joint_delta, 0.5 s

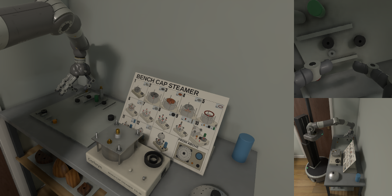R joints -29 74 42 58 -63 77 -145, 509 531 860, -9 -2 -100, -98 -18 9, 38, tips 0 -32 158, 30 124 157, 0 29 161, -30 124 157. Torso joints 833. Base. Camera 282 -511 1342, 51 73 -45, 84 -54 7

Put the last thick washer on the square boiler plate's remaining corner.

R502492498505477475420483t500508498i500499501m500490497r500499501 B500500500
